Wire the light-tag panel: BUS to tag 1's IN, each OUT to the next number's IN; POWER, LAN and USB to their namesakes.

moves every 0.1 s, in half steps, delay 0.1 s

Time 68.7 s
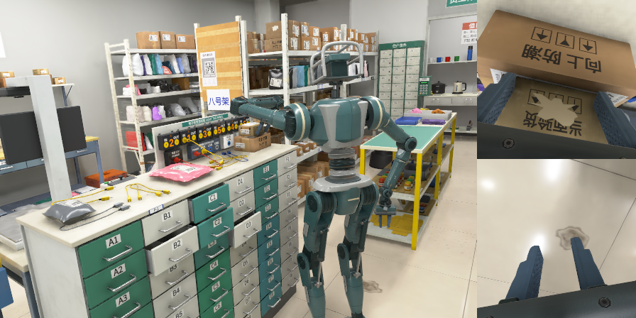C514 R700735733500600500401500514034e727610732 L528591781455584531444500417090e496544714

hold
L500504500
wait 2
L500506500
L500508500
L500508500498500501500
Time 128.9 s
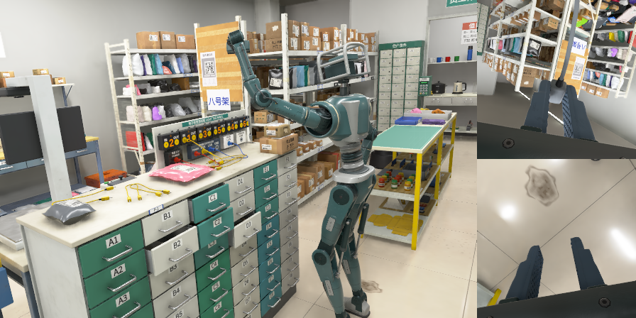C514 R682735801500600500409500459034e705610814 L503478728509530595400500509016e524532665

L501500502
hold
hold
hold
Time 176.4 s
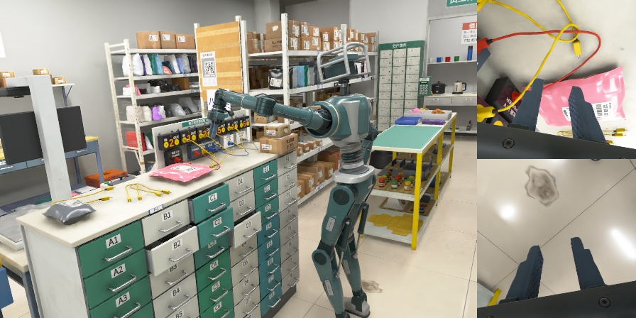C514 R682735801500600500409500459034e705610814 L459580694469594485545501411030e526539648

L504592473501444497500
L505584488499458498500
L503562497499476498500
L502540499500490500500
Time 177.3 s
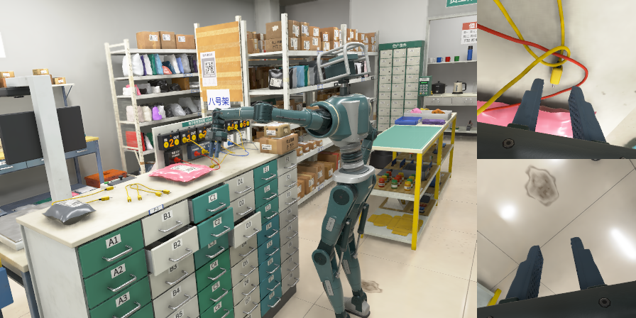C514 R682735801500600500409500459034e705610814 L460603689480595475577499436030e524547649

L495514491500498500497
L489532485501498502491
L486544483499496503500
L489546487
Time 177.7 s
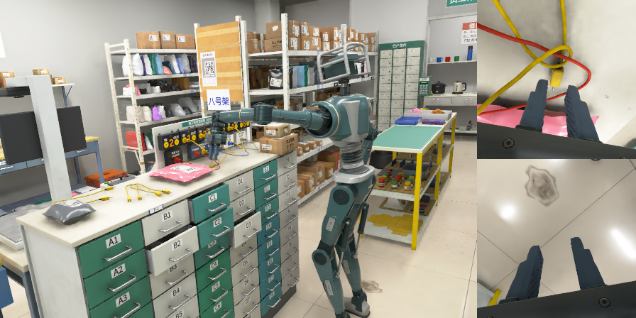C514 R682735801500600500409500459034e705610814 L459607687479594474578500437021e524548648

L496538493
L499528496
L500514500
hold
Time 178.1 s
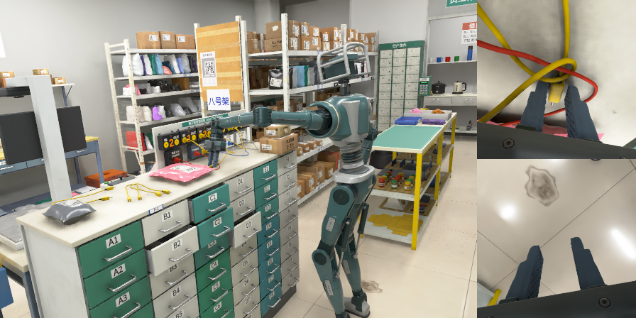C514 R682735801500600500409500459034e705610814 L458615685479594474578500438021e523551648

hold
L500500500500500500479
hold
hold
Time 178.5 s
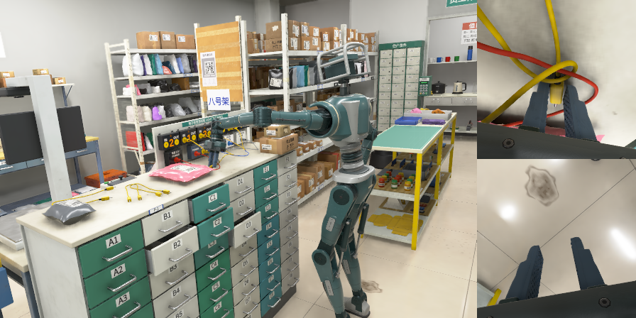C514 R682735801500600500409500459034e705610814 L457615685479594474578500438014e523551648

hold
hold
hold
hold
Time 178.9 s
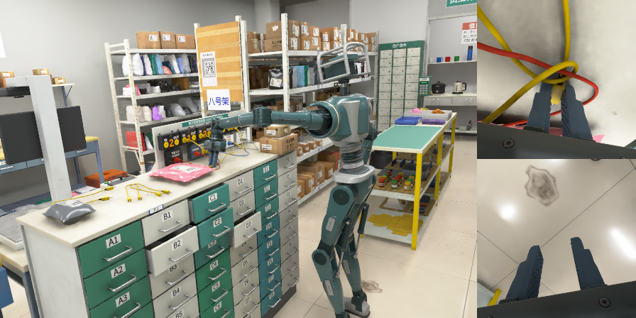C514 R682735801500600500409500459034e705610814 L457615685479594474578500438013e523551649

hold
hold
L500482500
L500464500500504500500
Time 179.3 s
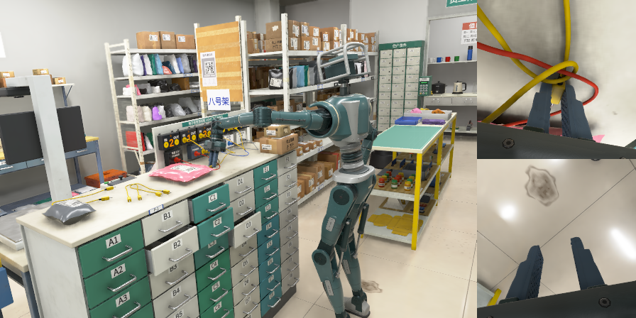C514 R682735801500600500409500459034e705610814 L458614685479594473578500438013e523551649

L501452502500522500500
L501450502500544500500
L501452504500560500500
L503456503500570500500
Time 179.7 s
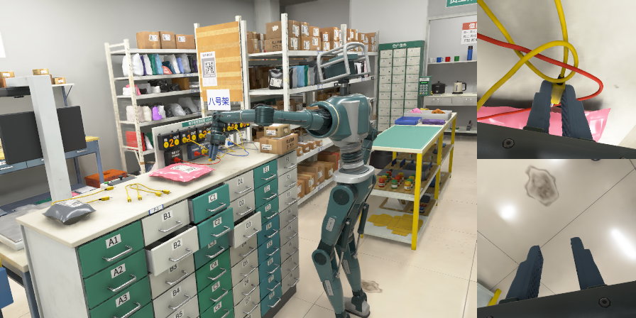C514 R682735801500600500409500459034e705610814 L458604686473594479562500421013e525550645

L506460504500572500500
L509460503502572499500
L514462504502572499500
L516464503500572500500e521504468
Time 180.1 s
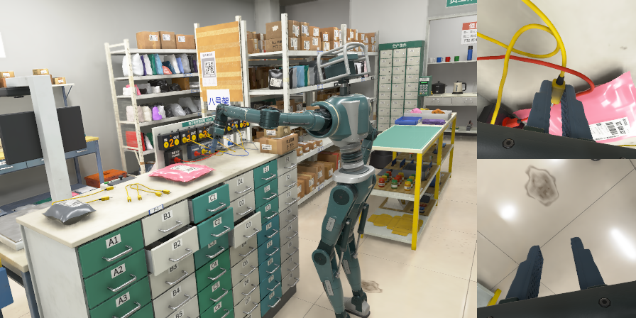C514 R682735801500600500409500459034e705610814 L459595686466594497511501401013e529552636

L518460503499570498500
L520460502499562498500
L517468501500546500500
L515476500500528500500
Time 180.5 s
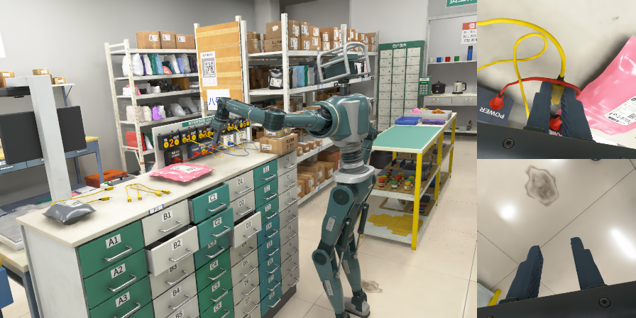C514 R682735801500600500409500459034e705610814 L463586687468594513463501407013e533553630

L512486498499514498500
hold
L507494496
hold
hold
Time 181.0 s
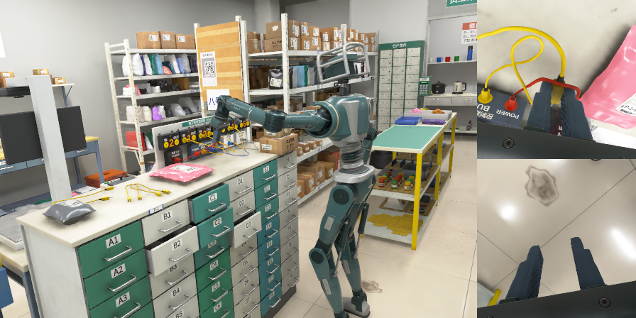C514 R682735801500600500409500459034e705610814 L464584687469594517454501411013e534554629

B499503498
B498509495
B497515492
B497520489
B496525486
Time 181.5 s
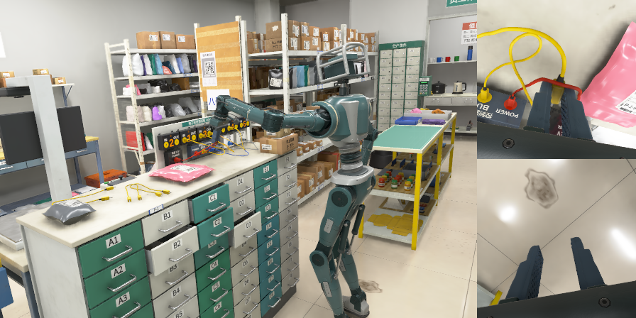C514 R681735798500600500408500461034e705610810 L462584687470594517453501412013e531554627

B495529483
B494532481
B494534481
B494535481
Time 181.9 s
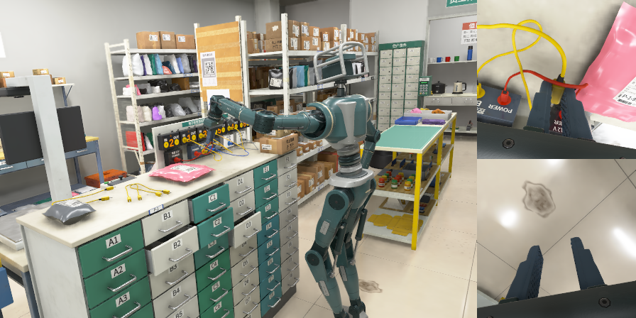C514 R679735785500600500406500465034e703610796 L455584684471594518449501414013e521553622

B495534480
B495532481
B495530483
B495526485
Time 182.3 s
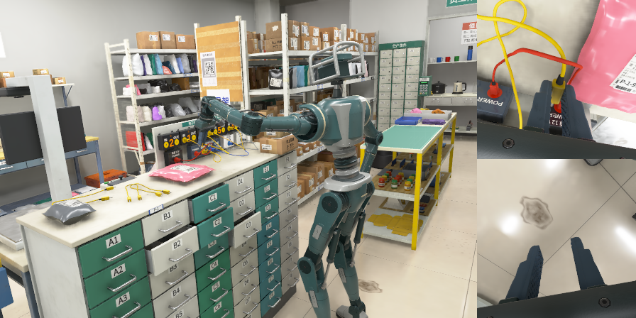C514 R675735769500600500404500471034e700610779 L446584682472594520444501417013e507553616

B496521488
B497516491
B498511494
hold
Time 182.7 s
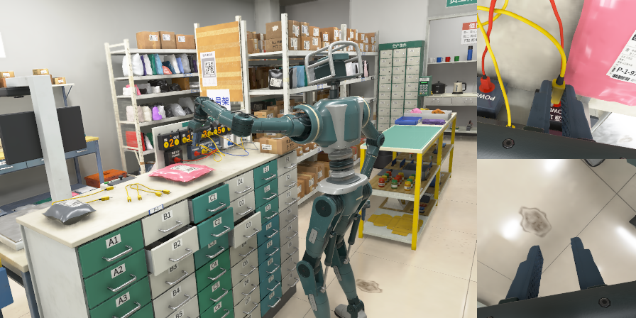C514 R672735759500600500403500475034e697610768 L440584681473594521441501420013e499553612

hold
hold
hold
hold
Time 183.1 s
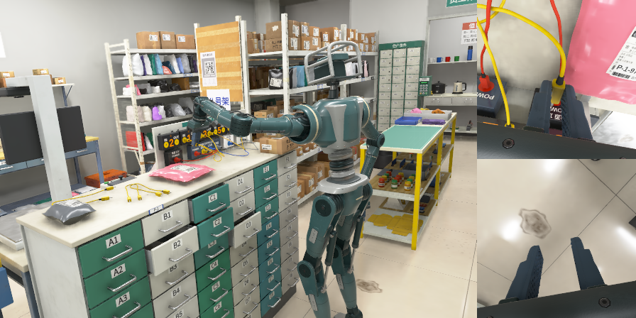C514 R672735758500600500403500475034e697610766 L439584681473594521440501420013e498553612

L487496511
L473490526
L456490539
L446494542
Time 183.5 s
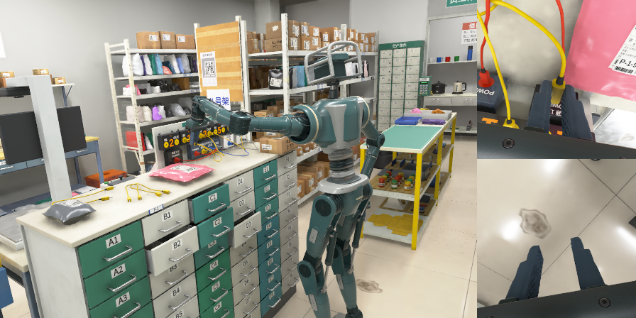C514 R672735758500600500403500475034e697610766 L436583683473594521440501420013e496551615

L455498536
L470500524
L485500511
hold
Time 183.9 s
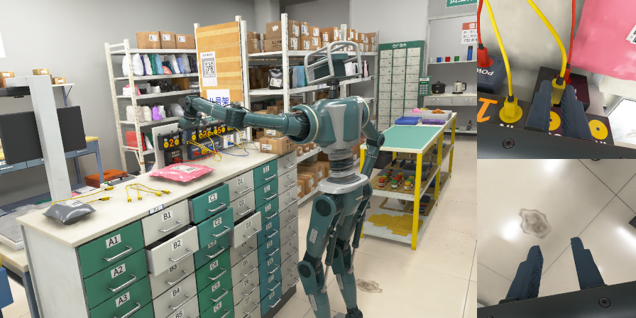C514 R672735758500600500403500475034e697610766 L427582691473594521440501420013e492547627

hold
L500500500498500501500
hold
hold
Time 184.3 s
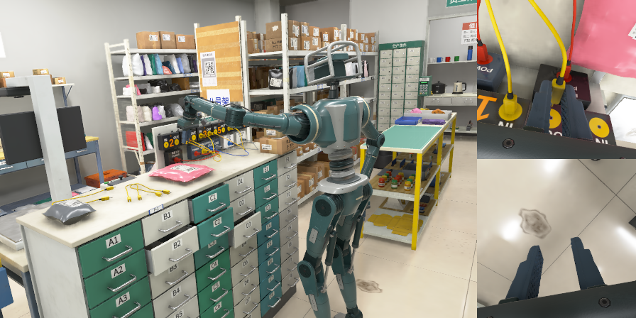C514 R672735758500600500403500475034e697610766 L426582691473594520440500420013e492546628

L494500502
L487500504
L481500506
L480502509
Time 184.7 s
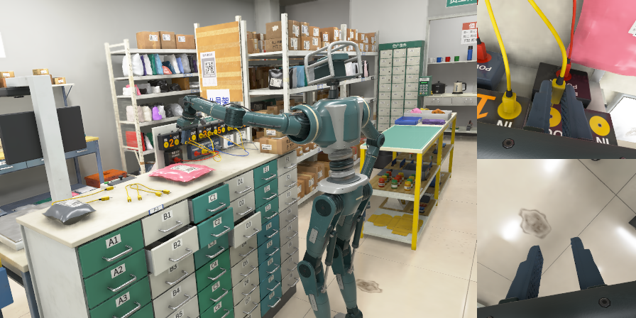C514 R672735758500600500403500475034e697610766 L425582692473594520440500420013e492546629

L482500510
L486500509
L487500511
L487500511
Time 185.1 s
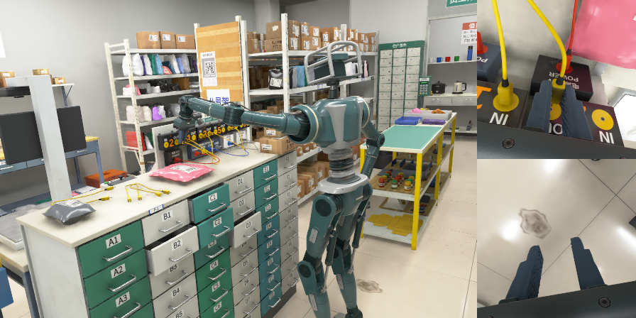C514 R672735758500600500403500475034e697610766 L421582694473594520440500420013e491545634

L485500511
L483500512501500502500
L478500516503500503500e499492523
L474500519504500505500
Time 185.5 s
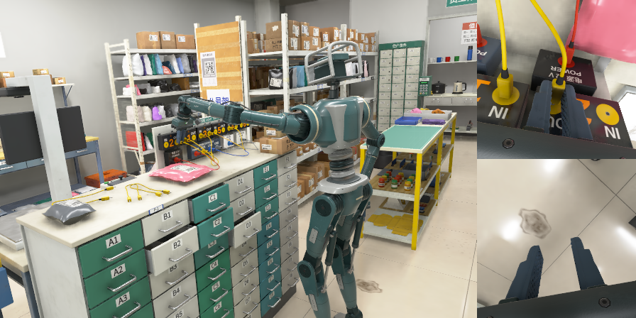C514 R672735758500600500403500475034e697610766 L418582696473594520440500420013e490545639

L471502520505498509500
L473502519
L471502520505500509500
L474502517
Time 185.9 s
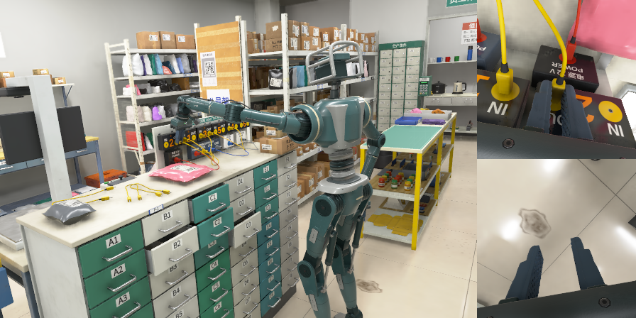C514 R673735757500600500403500475034e697610766 L417582697473594520440500420013e490544643

L484500509504500505500
L494500502503500501500
L496500501
hold
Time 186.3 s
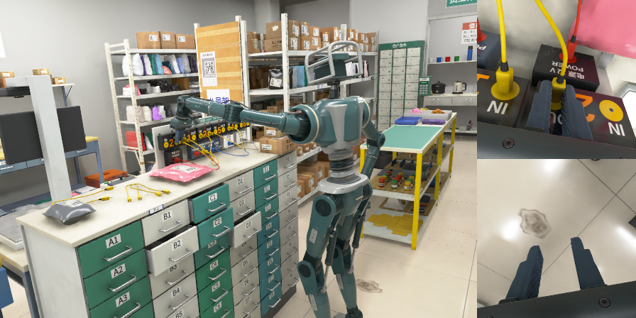C514 R672735758500600500403500475034e697610766 L416582697473594520440500420013e490544641

L495500504501500502500
hold
hold
L498500501
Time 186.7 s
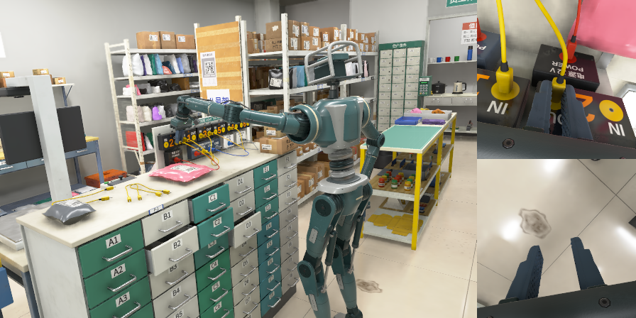C514 R672735758500600500403500475034e697610766 L416582697473594520440500420013e490544641

L501500497
L498500501
L495500504500500500513
L497500503
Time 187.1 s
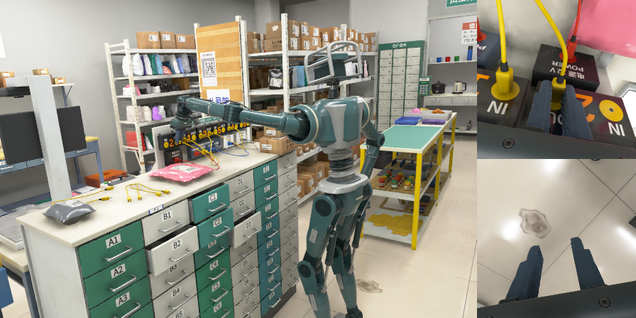C514 R672735758500600500403500475034e697610766 L416582697473594521440500420013e490544640

L500502500
hold
hold
hold
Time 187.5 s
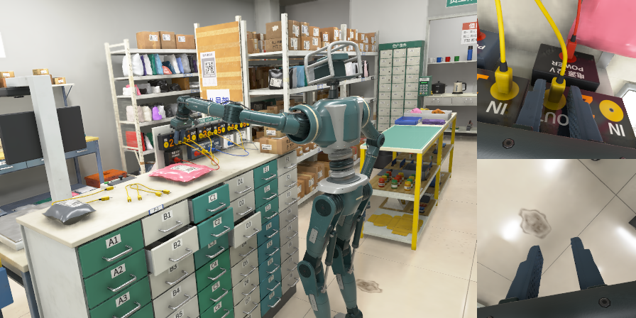C514 R672735758500600500403500475034e697610766 L416582697472594521440500420026e490544641

hold
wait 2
L507484496
L516470491
L532458483
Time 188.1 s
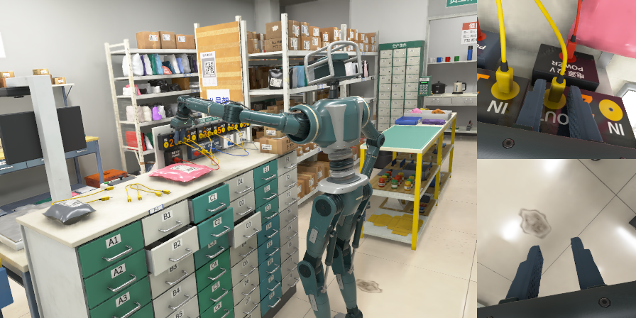C514 R672735758500600500403500475034e697610766 L417581697472594521440500420026e490544640

L551456477501500502503
L574472474503496503500
L590492473506494504500e523522409
L602502471507492508500
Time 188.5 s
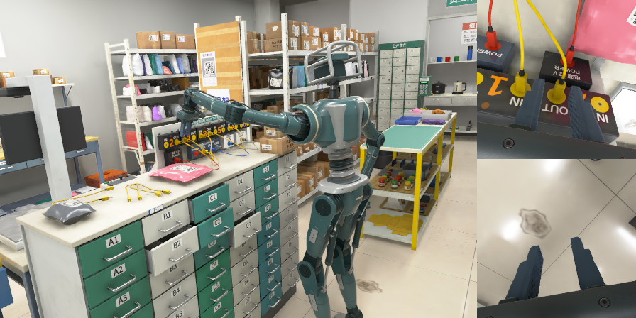C514 R672735758500600500403500475034e697610766 L428573692470593521441500419029e493544628

L608506472505492509503
L603508475504492507500
L594508478504494507500
L574506481504496505500
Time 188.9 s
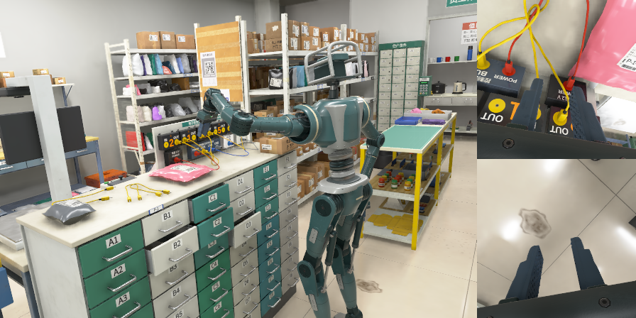C514 R672735758500600500403500475034e697610766 L451574686463590523446500416032e499553610

L548504487
L525504494
L510502499
L502502499
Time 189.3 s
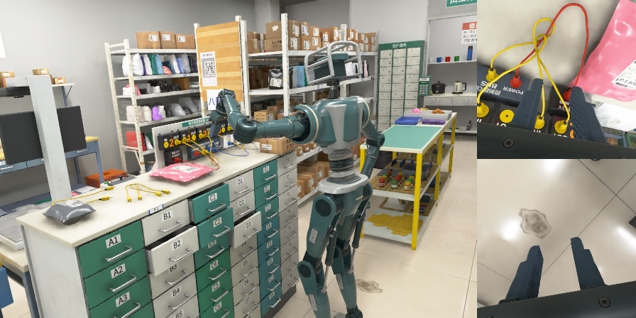C514 R672735758500600500403500475034e697610766 L462575683460588524448500415032e502559604

hold
hold
hold
B499502500
B498505499
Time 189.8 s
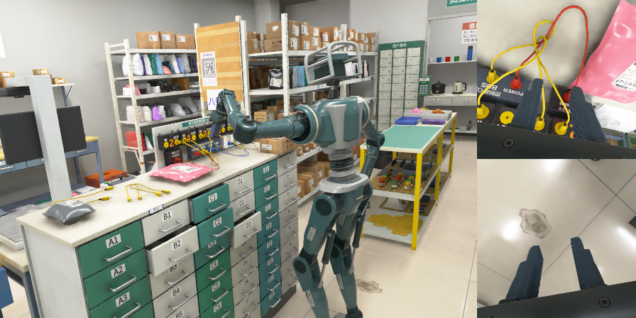C514 R672735758500600500403500475034e697610766 L463575683460588524448500415032e502559604

B498508498
B497510498
B496512498
B495513498
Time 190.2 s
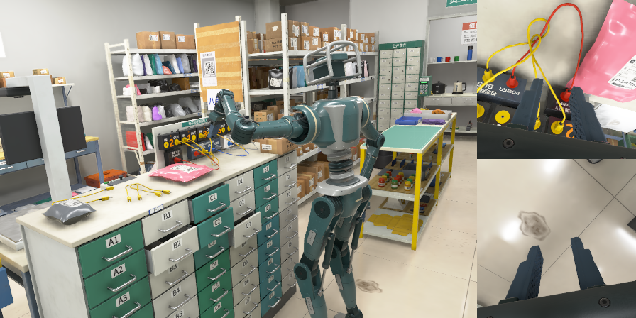C514 R670735754500600500403500476034e696610763 L460575681460589524447500415032e500559602

B495515497
B494518497
B493520497
B493522496
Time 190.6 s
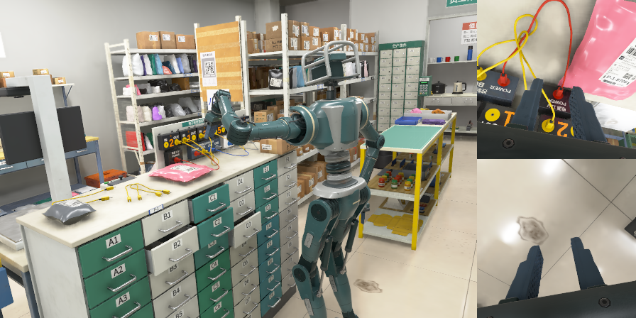C514 R667735747500600500403500476034e693610756 L457575676460588525447500415032e496559597

B492524495
B492526495
B491528495
B490529495
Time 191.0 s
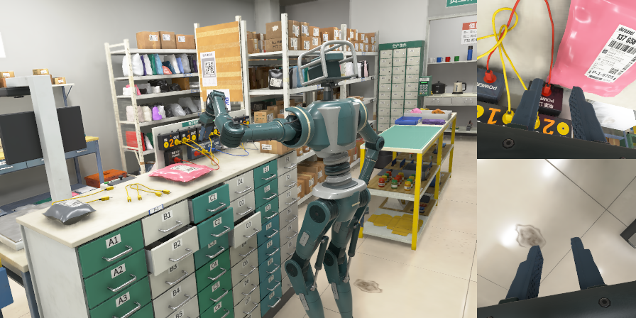C514 R662735736500600500403500478034e688610746 L451575668461588525445500416032e489559589

B490530495
B490532495
B489533494
B488535493
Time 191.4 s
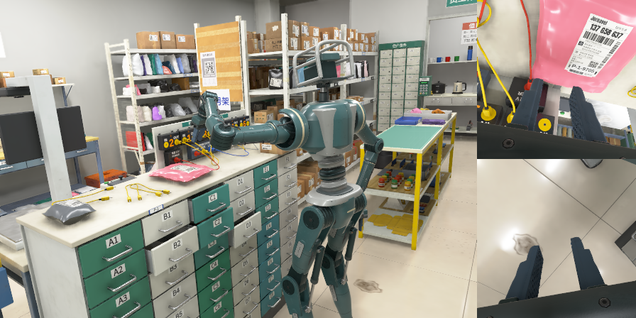C514 R655735723500600500402500479034e682610733 L443575658461588526444500417032e480559579

B488535494
B488536494
B488537493
B488538493
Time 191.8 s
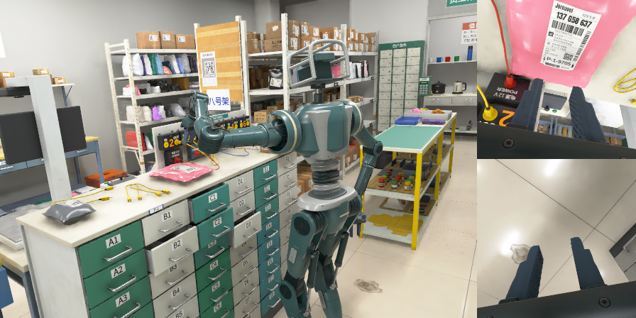C514 R648735708500600500402500481034e674610717 L434575647462588527442500418032e470559567

B488539493
B487539493
B487539493
B487539493
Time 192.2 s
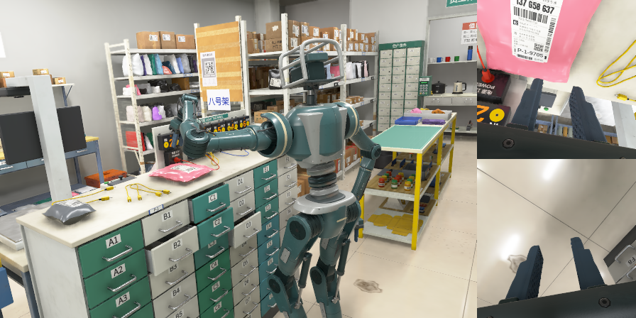C514 R639735692500600500401500484034e666610700 L423575636462588528441500420032e457559555

B487540493
B487540493
B487540493
B487539493
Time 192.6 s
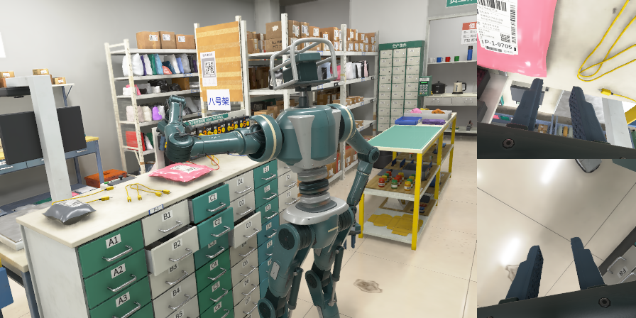C514 R629735675500600500401500486034e656610683 L413575624463588528439500421032e445559543

B487538493
B488537494
B488537494
B488536493
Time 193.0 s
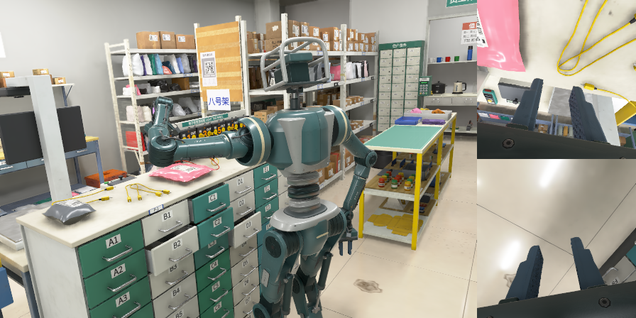C514 R620735660500600500401500488034e647610667 L403575613464588529437500422032e433559531

B488535493
B489534494
B490532495
B490531495
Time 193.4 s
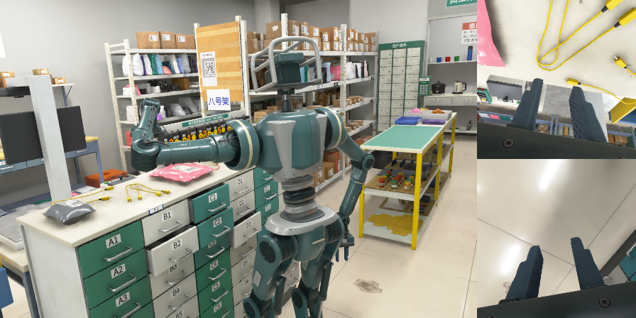C514 R611735646500600500401500490034e638610652 L393575603464588530436500423032e422559521

B490530495
B490529494
B491526495
B492525496
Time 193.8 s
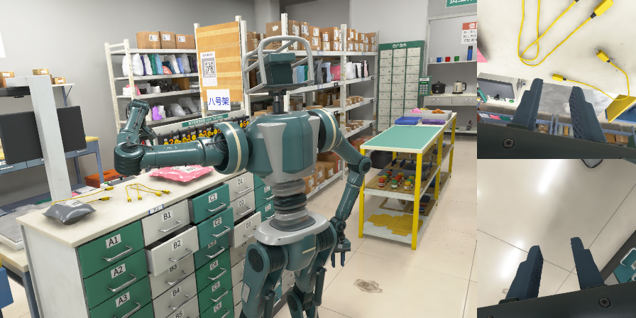C514 R604735634500600500400500491034e630610640 L384575595465588530434500424032e412559512

B493523496
B493521496
B493519496
B494517497
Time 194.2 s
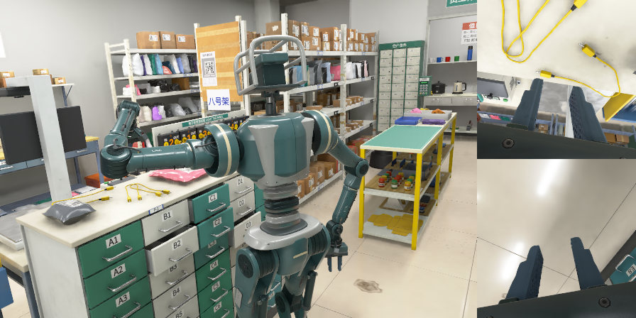C514 R597735625500600500400500493034e624610630 L378575589465588531434500425032e404559505

B495515498
B496513498
B497511498
B497508498
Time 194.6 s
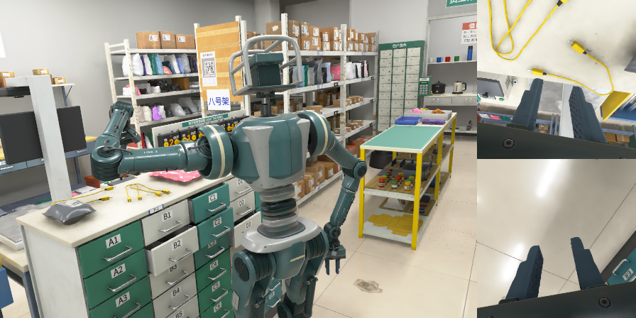C514 R594735619500600500400500493034e620610624 L374575585465588531433500426032e399559501

B498506499
B499504499
hold
hold
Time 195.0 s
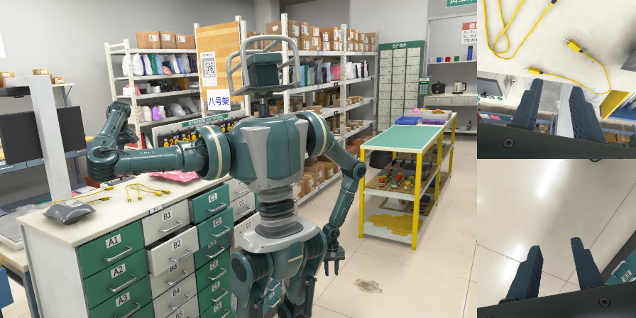C514 R592735617500600500400500494034e618610621 L372575584465588531433500426032e396559499

hold
hold
hold
L505506503500514500500
L513512506499530498500
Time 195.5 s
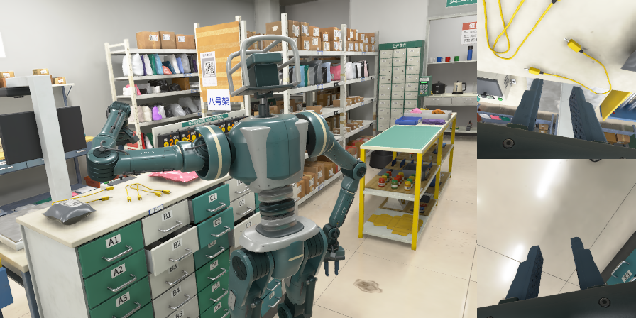C514 R592735617500600500400500494034e618610621 L372575584465588531433500426032e396559499

L517516507497546497500
L518518509497560497500
L518518509497566499500
L520518508497568499500
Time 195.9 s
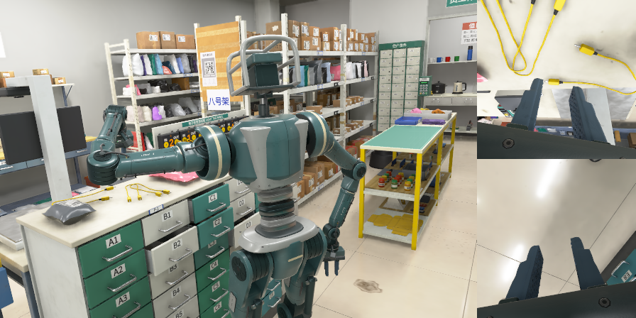C514 R592735617500600500400500494034e618610621 L376578586479590539412500453032e397561497

L519516507497570499500
L518514505497570499500
L518514503496570499500
L517514501496570501500
